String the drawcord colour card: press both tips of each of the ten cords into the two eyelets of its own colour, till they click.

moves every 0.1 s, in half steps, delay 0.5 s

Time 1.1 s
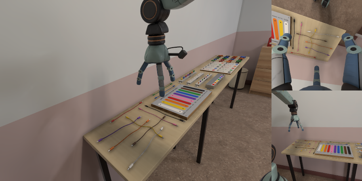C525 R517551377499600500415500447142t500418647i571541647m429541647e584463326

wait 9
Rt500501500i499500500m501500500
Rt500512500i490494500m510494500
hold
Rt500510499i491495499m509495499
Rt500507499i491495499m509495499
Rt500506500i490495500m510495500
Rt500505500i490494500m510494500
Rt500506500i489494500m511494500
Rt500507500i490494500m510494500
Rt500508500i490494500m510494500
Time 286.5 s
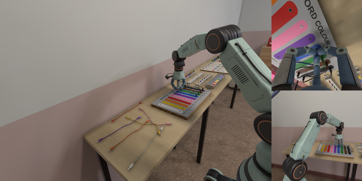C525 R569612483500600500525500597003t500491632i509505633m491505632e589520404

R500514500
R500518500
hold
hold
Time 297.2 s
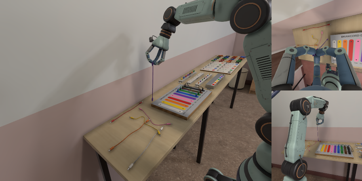C525 R522548445454589496589546498003t500489633i505503631m490506633e593499372

R522560500481546504500
R556556499479544506500
R593544501479544506500
R613536503481542507500
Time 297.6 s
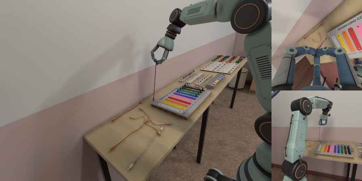C525 R528550451452588499581544460003t500489633i505503631m490506633e594499372

R617534501481538507500
R614536501482534505500
R614544501484532506500
R607556501486530507500
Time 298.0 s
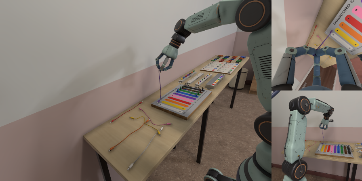C525 R535562452449586503558537428003t500489633i505503631m490506633e597497369

R600568501487526506500
R590580502492516504500
R581588501497508505500t500510492i500499501
R562590500499504504500
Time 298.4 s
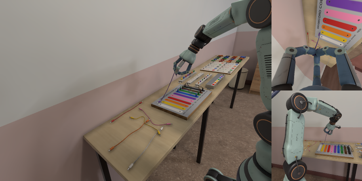C525 R560570452445583506532528409003t500489633i505503631m490506633e601495364

R539588499502502504500t500509493m508491492
R501572498m509491491
R475554498501500503500t500510492m509490490
R478542497501500503500
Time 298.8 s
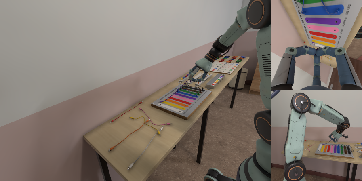C525 R582584453442581510513521403003t500489633i505503631m490506633e603496369

R492532497501500503500t500507494i501500501m507492493
R498516499
R500504500
hold
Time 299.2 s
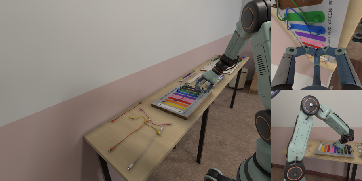C525 R589604453439578511510522403003t500489633i505503631m490506633e606501382

hold
hold
hold
hold
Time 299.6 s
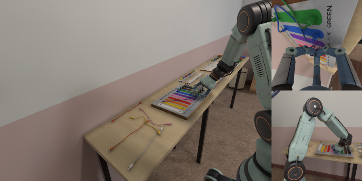C525 R587610452437577511510522403004t500489633i506504631m490506633e607502385

hold
hold
hold
hold
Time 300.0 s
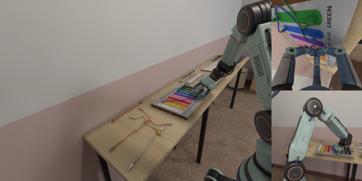C525 R587610452437577511510522403004t500489633i506504632m490506633e607502385

hold
hold
hold
hold
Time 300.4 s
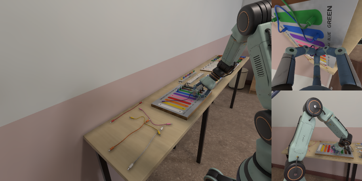C525 R587610452437577511510522403004t500489633i506504632m490506633e607502385

hold
hold
hold
hold
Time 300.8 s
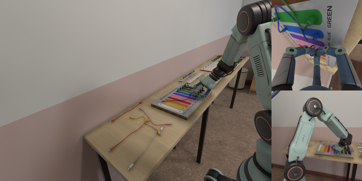C525 R587610452437577511510522403004t500489633i506504632m490506633e607502385

hold
hold
hold
hold
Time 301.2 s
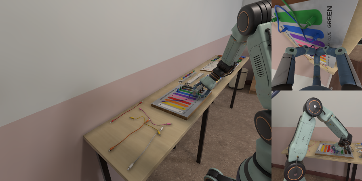C525 R587610452437577511510522403004t500489633i506504632m490506633e607502385

hold
hold
hold
hold
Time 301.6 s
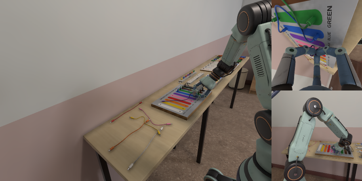C525 R587610452437577511510522403004t500489633i506504632m490506633e607502385

hold
hold
hold
hold
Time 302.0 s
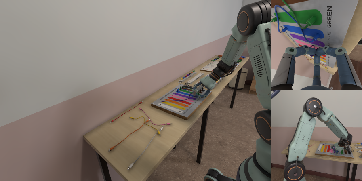C525 R587610452437577511510522403004t500489633i506504632m490506633e607502385

hold
hold
R500506500507500497500
R499510497512500493500
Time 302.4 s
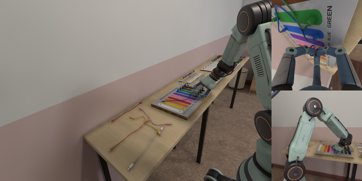C525 R587610452437577511510522403004t500489633i506504632m490506633e607502385

R499510497509500494500
R500508500
R500506500
hold
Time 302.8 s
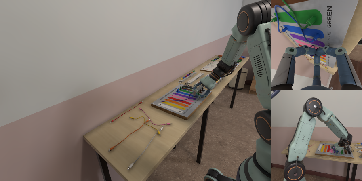C525 R587610452437577511510522403004t500489633i506504632m490506633e607502385

Rt500508494i499499500m508492492
Rt500509493i498498499
Ri497498499m509491491
hold
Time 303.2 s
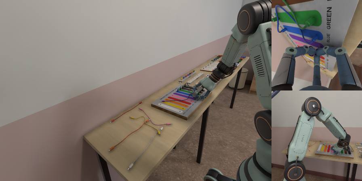C525 R587612452440578516510527404004t500489633i506504632m490506633e606501383

hold
hold
hold
hold
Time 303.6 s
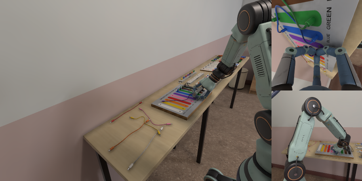C525 R587612452440578516510528404004t500489633i506504631m490506633e606501383

R500500500
R500496500
R499496504503500499500i499499500m508492492
R500498507506500499500t500507494i500499500m507493493
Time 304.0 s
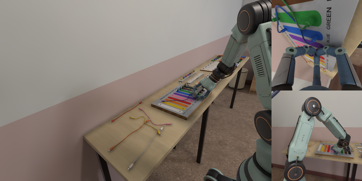C525 R587612452440578516510528404004t500489633i506503632m490506633e606501383

R499502504
R501504503
R500506500t500507495
R500506500
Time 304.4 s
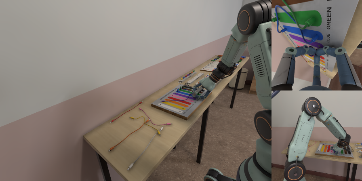C525 R587611452440578516510527404004t500489633i506504632m490506633e606501383

hold
hold
R503500499499500497500t500508494i499499500m508492492
Rm507493493
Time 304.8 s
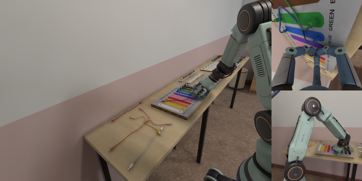C525 R587612453440578518511530405004t500489633i507504632m490506633e606501383

R503502499499500497500t500507495
R504502498
Rt500508495m508492493
R504502501499500497500t500509494i498499499m509492492
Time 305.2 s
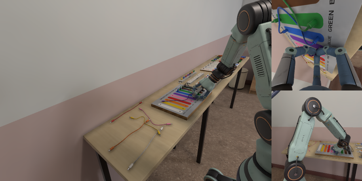C525 R587612453440578518511530405004t500489633i507503631m490506633e606502383

R503502502499500494500t500509493i497498498m509491491
R502502501497500493500
R499504497497500491500
R498504496497500491500
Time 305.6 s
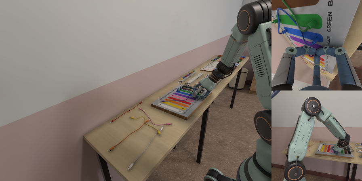C525 R588612453442579518511529405004t500489633i506503632m490506633e606501383

R499502497497500493500
R500502500497500493500
R499504502497500493500
R501504503499498494500
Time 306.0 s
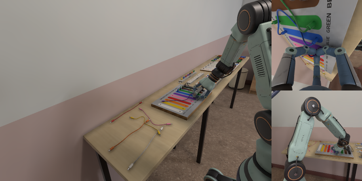C525 R588612453445582516512527405004t500489633i506503631m489506633e605501382

R502504501499498494500
R500502500499500494500
Ri498499500
R501504498
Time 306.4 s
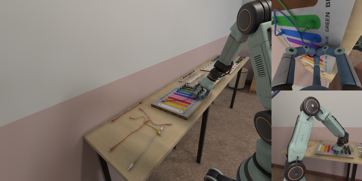C525 R588613453449585515513525404004t500489633i506502631m490506632e604501381

R501504498498500499500
hold
hold
R500500500
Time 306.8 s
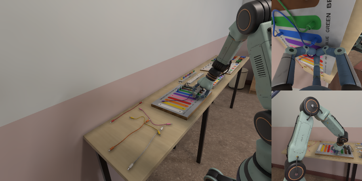C525 R588613453452587514515524404004t500489633i506503631m489506632e604501381

hold
hold
hold
Rt500508494m508492493
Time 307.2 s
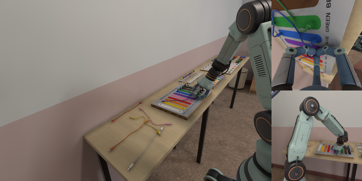C525 R588613453453587514515523404004t500489633i506503632m489506632e604501381

Rt500503498i499500500m503497498
Rt500499500i501500500m499500500
Rt500497500i503502500m498501500
Rt500495500i505503500m496502500
Rt500492500i509506501m493504500
Rt500495500m495503500
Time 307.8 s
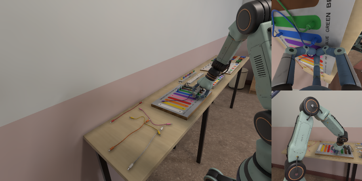C525 R588613453453587513515523404004t500489633i506503632m489506632e604501381

Rt500498500m498501500
Ri504503501
R497500501498494484500i504502501m501499500
R494498501495488468500i505503501
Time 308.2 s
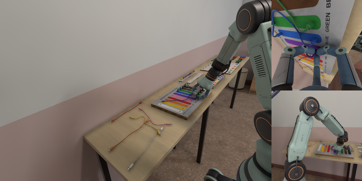C525 R588613453453587513515523404014t500483633i510506632m486508633e604501381

R491494503493486460500i503501501
R492492504493484457500i501500500
R492492504491484456500i499499500
R492494504493486457500
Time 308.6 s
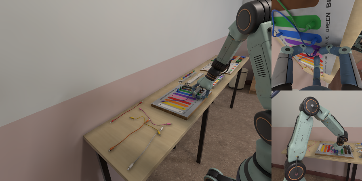C525 R588613453455588513516522404020t500481633i513508632m483510632e604501381

R495496504495490471500
hold
hold
hold
